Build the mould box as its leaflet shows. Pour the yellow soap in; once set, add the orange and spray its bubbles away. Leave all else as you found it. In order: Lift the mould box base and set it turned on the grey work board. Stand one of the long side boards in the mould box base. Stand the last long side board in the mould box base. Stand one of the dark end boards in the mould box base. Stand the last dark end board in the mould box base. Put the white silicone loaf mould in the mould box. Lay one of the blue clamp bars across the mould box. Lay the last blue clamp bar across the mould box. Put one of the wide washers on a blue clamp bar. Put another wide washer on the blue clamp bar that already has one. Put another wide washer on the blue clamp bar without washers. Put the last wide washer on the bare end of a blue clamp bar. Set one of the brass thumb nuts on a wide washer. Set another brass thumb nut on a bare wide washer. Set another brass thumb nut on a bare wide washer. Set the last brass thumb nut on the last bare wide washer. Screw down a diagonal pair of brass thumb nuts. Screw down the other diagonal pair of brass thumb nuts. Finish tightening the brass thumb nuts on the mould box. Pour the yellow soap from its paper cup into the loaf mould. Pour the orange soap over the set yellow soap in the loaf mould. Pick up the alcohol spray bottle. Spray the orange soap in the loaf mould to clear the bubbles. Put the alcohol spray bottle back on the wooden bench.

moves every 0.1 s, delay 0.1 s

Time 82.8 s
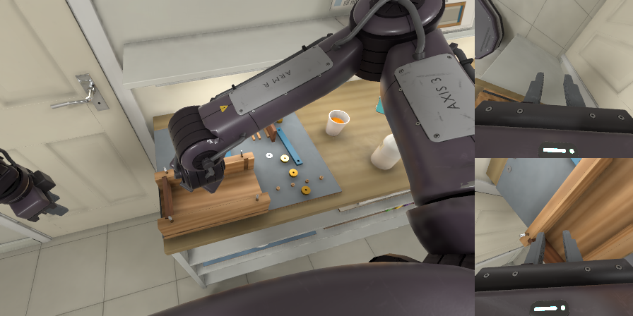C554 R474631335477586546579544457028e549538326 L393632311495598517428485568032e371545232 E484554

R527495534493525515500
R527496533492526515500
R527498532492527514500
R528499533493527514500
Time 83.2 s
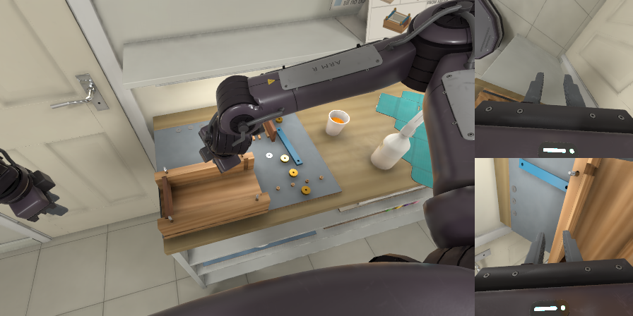C554 R485630350475586545544551426028e570542325 L393632311495598517428485568032e371545232 E484554

R528500533493526513500e527507492
R528502532493526513500e523507492
R528503532493527513500e519509493
R528504531493527513500e515510495
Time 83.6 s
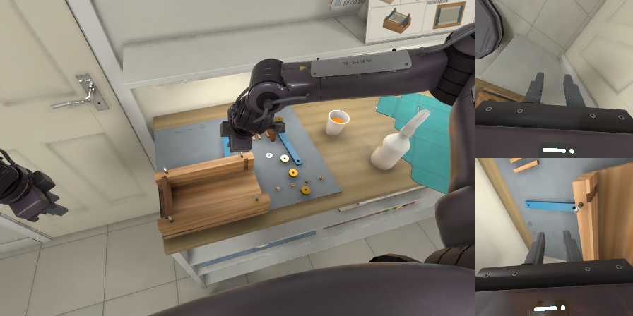C554 R497631365476586545500547412028e582546321 L393632311495598517428485568032e371545232 E484554

R528505531494527513500e513509495
R528507531494528513500
R528509531494528512500
R527510531494527512500
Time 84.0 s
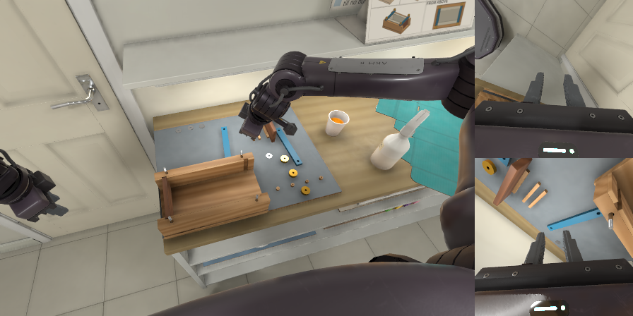C554 R509634379479586546454533418028e589550318 L393632311495598517428485568032e371545232 E484554

R526511531495527512500
R526512531495528512500
R526514531495528512500
R524514528496526511500e491511504
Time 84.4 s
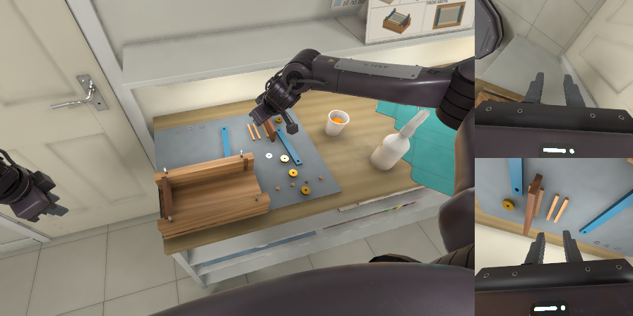C554 R521639393483587547419515443028e590555317 L393632311495598517428485568032e371545232 E484554

R520513525497523510500e491509504
R514510519498517507500e491507504
R510507512499511504500
R505502505500505502500
